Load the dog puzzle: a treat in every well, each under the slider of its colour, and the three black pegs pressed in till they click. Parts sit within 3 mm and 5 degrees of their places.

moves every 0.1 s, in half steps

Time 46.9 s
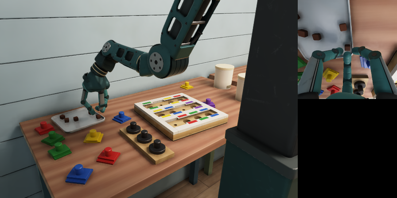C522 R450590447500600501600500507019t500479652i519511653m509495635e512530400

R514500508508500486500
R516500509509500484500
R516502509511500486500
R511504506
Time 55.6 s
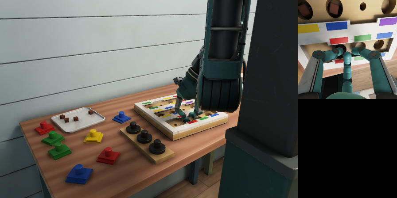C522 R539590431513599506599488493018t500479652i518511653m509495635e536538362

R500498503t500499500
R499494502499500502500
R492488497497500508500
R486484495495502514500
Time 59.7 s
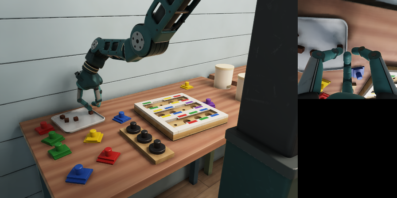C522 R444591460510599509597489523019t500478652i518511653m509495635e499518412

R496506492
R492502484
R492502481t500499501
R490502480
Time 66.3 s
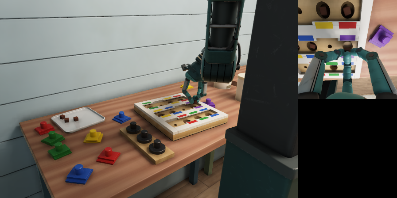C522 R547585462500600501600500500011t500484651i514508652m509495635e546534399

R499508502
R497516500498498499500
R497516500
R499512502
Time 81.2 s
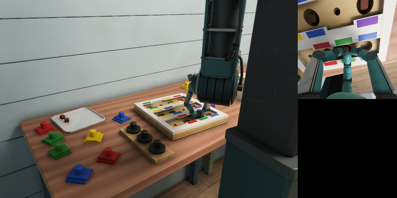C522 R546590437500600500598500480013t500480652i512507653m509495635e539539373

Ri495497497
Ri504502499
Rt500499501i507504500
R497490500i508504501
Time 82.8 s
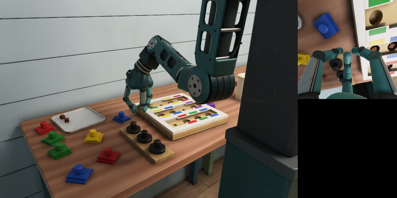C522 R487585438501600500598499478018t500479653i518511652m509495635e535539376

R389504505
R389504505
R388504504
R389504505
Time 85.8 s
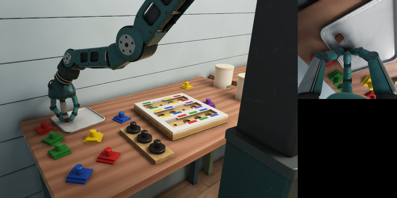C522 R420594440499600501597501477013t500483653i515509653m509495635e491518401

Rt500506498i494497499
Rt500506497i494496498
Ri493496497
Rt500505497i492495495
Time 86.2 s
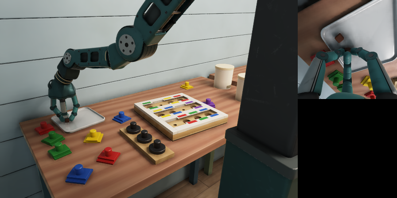C522 R420594440499600501597501477011t500485652i515509654m509495635e491518401

hold
hold
R504478501
R514458501
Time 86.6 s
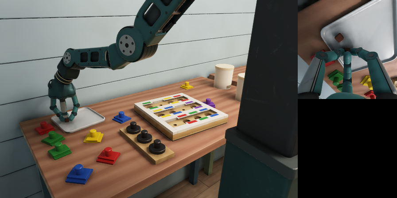C522 R420593440499600501597501477011t500484652i514508653m509495635e492519400

R549454501
R584460500
R606476501
R612490501498502499500
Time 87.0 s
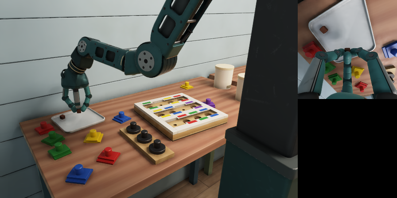C522 R436584440499600501597501476011t500484652i514508653m509495635e506529395

R612498501
R610498502
R610498502
R612500501
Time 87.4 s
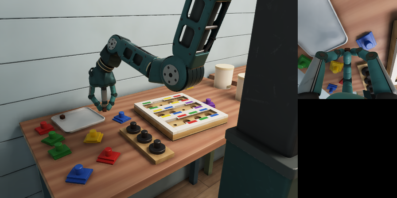C522 R460584441499600501597501475011t500484652i514508653m509495635e522536388

R612500501500502500500
R610498502
R610498502500502497500
R610498502
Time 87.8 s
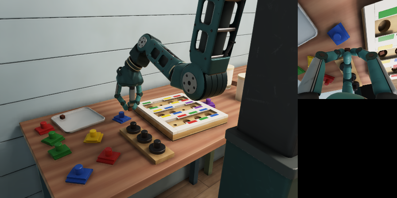C522 R484583441499600501597502474011t500484652i514508653m509495635e533538379

R610498502500502497500
R610498502
R610500502
R610500502498502499500
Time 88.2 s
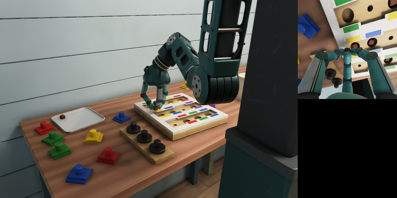C522 R508583441499600501596501473011t500484652i514508653m509495635e537539373

R611498505
R611498505
R612498503
R612500503500502497500
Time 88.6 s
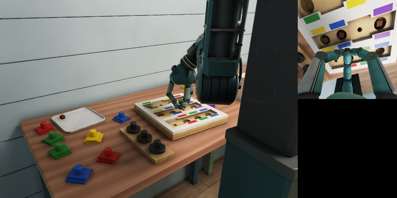C522 R532582442499600501596502472011t500484652i514508653m509495635e538539374

R611502505
R605506503
R582514504
R555522503
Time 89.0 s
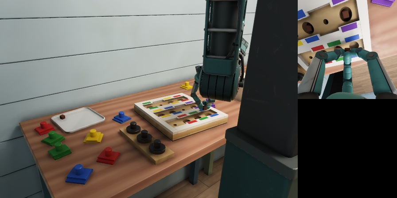C522 R554584443499600501596501472011t500484652i514508653m509495635e542538379

R526516502
hold
hold
hold
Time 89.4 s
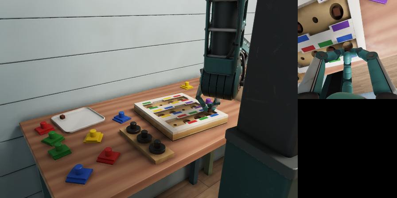C522 R557586443500600500596501472011t500484652i514508653m509495635e543538380

R500508500500502500500
R499516502
R499516502
R500512500
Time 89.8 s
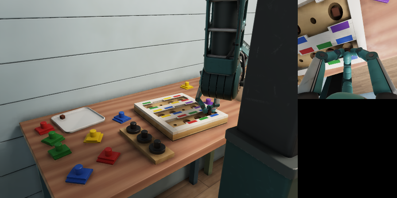C522 R557588443499600500596501471011t500484652i514508653m509495635e543538380

R500506500
hold
hold
Rt500490500i506503500
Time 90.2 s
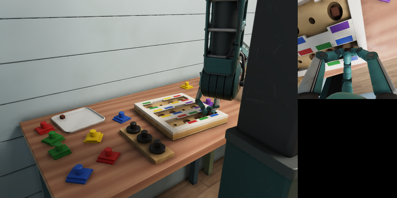C522 R557589443500600500596501471011t500484652i514508653m509495635e543538380

Rt500485499i509505500
Rt500486498i511506500
Rt500496500i504502500
Rt500505501i499499500
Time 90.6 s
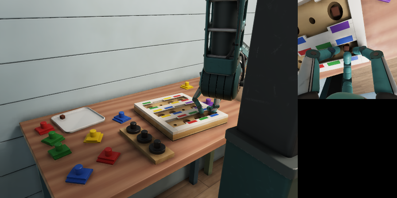C522 R557589443500600500596501471026t500470651i521512652m509495635e543538380

Rt500508501i495497501
Rt500506501
Ri498499500
hold
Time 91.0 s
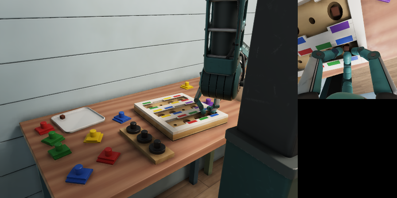C522 R557589443500600500596501471018t500478653i518510653m509495635e543538380

Ri501501500
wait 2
R500498500504500485500
R503498500506500472500
R501498498507500468500
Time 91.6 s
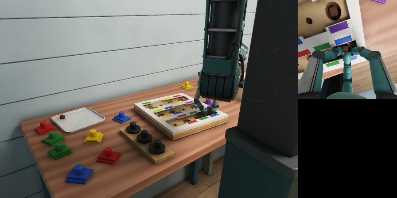C522 R558589443510599503595491471019t500478653i518511653m509495635e541539377

R501498498508500466500
R503500500508500466500
R504500501507500468500
R503498500507500468500
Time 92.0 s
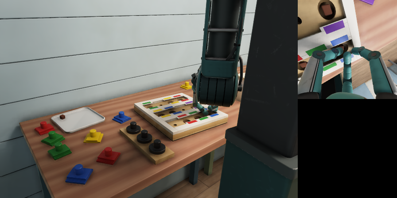C522 R559588443534594508590470470019t500478653i518511653m509495635e538539371

R503498500507500470500
R502504501506500482500
R500506500
R502504501
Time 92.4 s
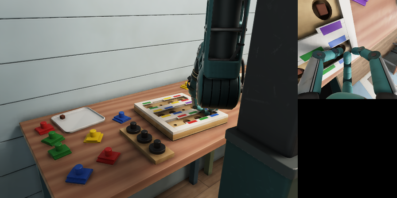C522 R560588443547587512585458468018t500479652i518511653m509495635e537539367

R505502504
R505498504t500499500
R502496501499500502500
R497492500496500512500t500499500
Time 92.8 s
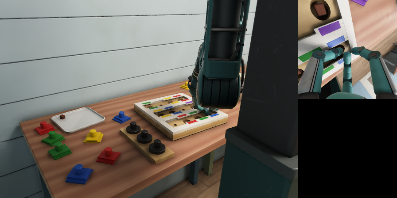C522 R560588444547588511585459468018t500479652i518511653m509495635e537539367

R497492500494500525500
R497494500493500532500
R497496500492500534500
R496496502492500534500
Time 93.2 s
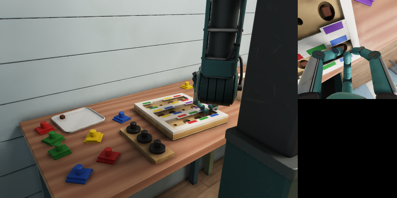C522 R559587444526596506593477470019t500478652i518511653m509495635e539539373

R496496502493500532500
R496498499492500531500
R496498499493500530500
R497498500496500519500
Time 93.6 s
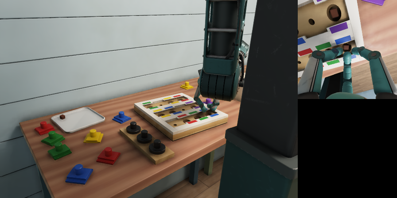C522 R557587444503600501596497471019t500478652i518511653m509495635e542538380

hold
hold
hold
hold
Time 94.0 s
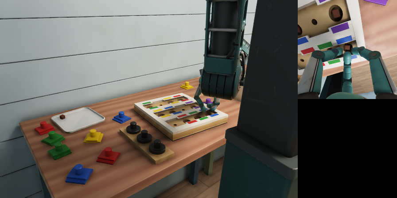C522 R557586444500600500596500471019t500478652i518511653m509495635e543538381

R496488489
R490476480
R487476473
R484482471
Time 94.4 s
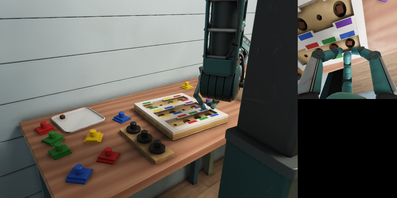C522 R555583440500600501596500471019t500478652i518511653m509495635e541539378

R489490482
hold
R500500500
hold
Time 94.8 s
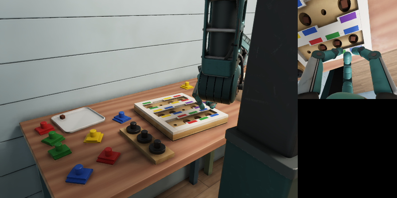C522 R554581438500600501596500471019t500478652i518511653m509495635e540539376

B500500499
B500500492
B500500478
B500500461
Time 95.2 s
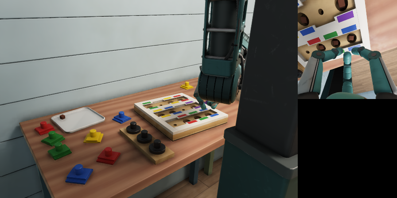C522 R556581437500600500595500468019t500478652i518511653m509495635e541539376

R502500501 B500500447
B500500437
R503500500 B500500431
R501500498500502500500 B500500430
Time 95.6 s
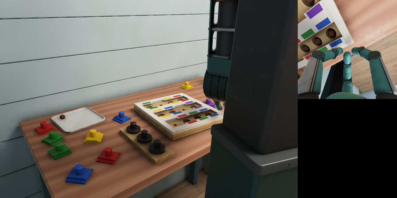C522 R572581434500600500588500452019t500478652i518511653m509495635e545539377

B500500432
B500500438
B500500448
B501500461
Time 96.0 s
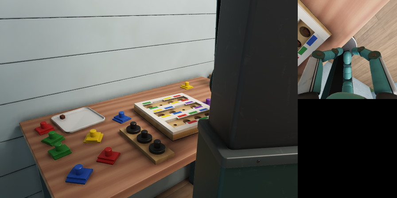C522 R586581428500600500577500436019t500478652i518511653m509495635e550539376

B501500477
R499500502 B502500494
R496500502500498500500 B511500509
B526501524
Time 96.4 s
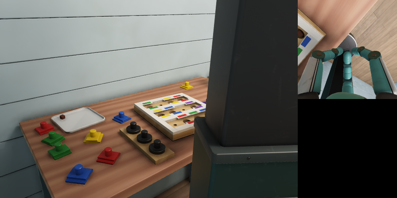C522 R588581428500600501575500434019t500478652i518511653m509495635e550539378

B541501535
B550502542
B555502546
B552502544
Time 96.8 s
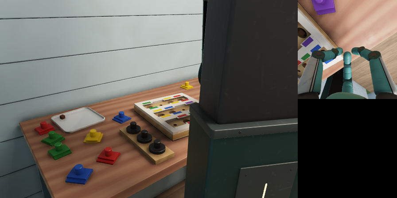C522 R576582454500600500583500444019t500478652i518511653m509495635e545539398

B544501537
B531501527
B516500514
hold
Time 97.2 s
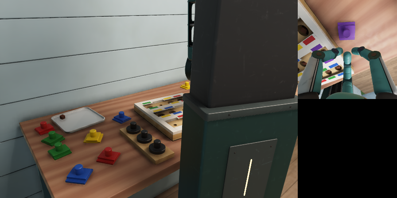C522 R566582471501600500587499451019t500478652i518511653m509495635e540539412

R505498494
hold
hold
hold
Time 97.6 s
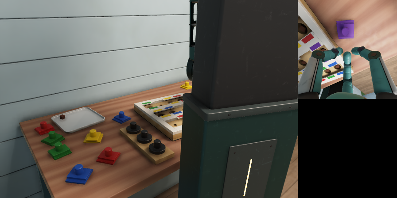C522 R567581469500600501587500451019t500478652i518511653m509495635e540539412

hold
hold
hold
R481492496500496500500
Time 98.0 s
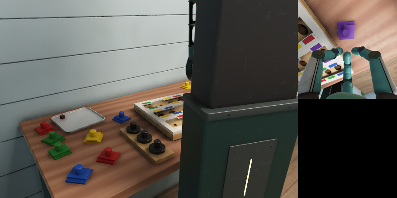C522 R567581470500600500587500451019t500478652i518511653m509495635e540539412

R458486493500494500500
R427490491503490500500
R404498486503486500500
R393502483502482501500
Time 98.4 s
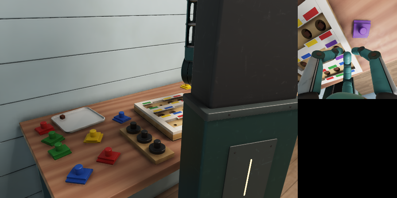C522 R552580468501600501591500458019t500478652i518511653m509495635e534539405

R392504482503482502500
R392506485503482502500
R392508485503480502500
R391508486503480502500
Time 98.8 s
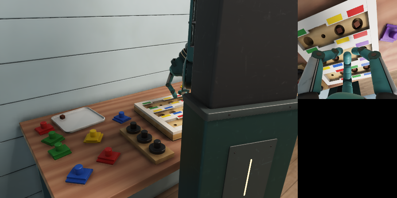C522 R529581464500600503596501471019t500478652i518511653m509495635e534538394

R389508485503480502500
R390508483503480502500
R392508485505478504500
R391508486504478505500
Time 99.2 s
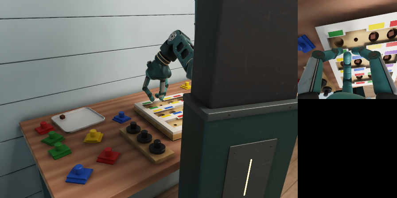C522 R505582460499600506599502487019t500478652i518511653m509495635e541537392

R391506486502478504500
R391506486502478504500
R390508488502478504500
R388508487502480504500
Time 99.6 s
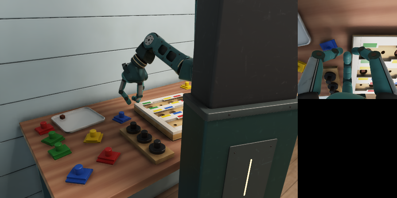C522 R482584457497600507600503503019t500478652i518511653m509495635e541539402

R389506485503480502500
R391506486502478504500
R391506486502478504500
R391506486502480504500
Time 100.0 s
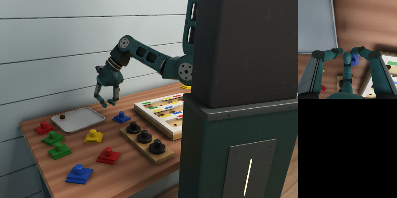C522 R458586453494600508598504519019t500478652i518511653m509495635e530539412

R388506487502480504500
R388506487502482504500
R391506486502482504500
R394508486502482504500
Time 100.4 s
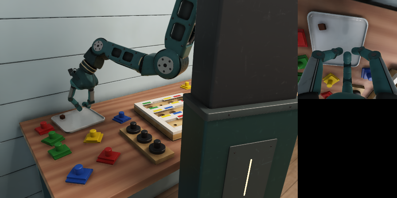C522 R434587450491599509594505533019t500478652i518511653m509495635e514535420

R398508487502484504500
R418512489500488503500
R445514494500492503500
R474508498
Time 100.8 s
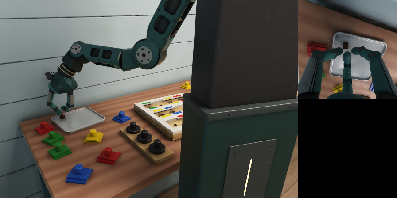C522 R416590447489599509591506542019t500478652i518511653m509495635e499529424

R493502500499498502500
hold
hold
hold
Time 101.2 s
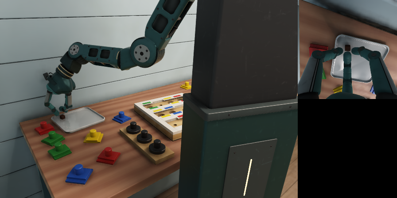C522 R415590447489599508590507542019t500478652i518511653m509495635e498528424

hold
R499510502
R498520503
R499522502
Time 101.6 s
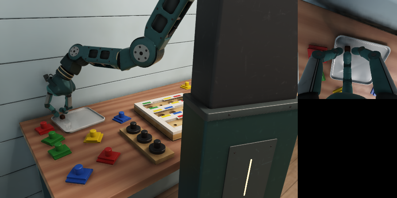C522 R415593447489599508590507542019t500478652i518511653m509495635e497528425

R499518502
R500510500502500501500
R500502500
hold
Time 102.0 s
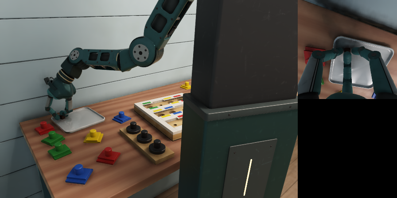C522 R415595447488599509590507542019t500478652i518511653m509495635e497528425

hold
Rt500506500i495497500
hold
Ri496498500
